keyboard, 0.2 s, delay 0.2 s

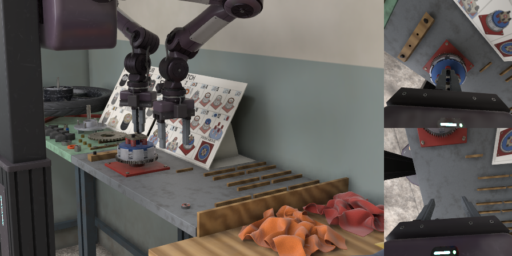R -51 377 1564, 0 100 1, 84 0 55, 66. L -171 384 1786, 0 100 -1, 94 0 -34, 9. Base. Camera 508, 0 21 98, 100 0 0

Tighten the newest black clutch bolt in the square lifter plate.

L> e25 x9
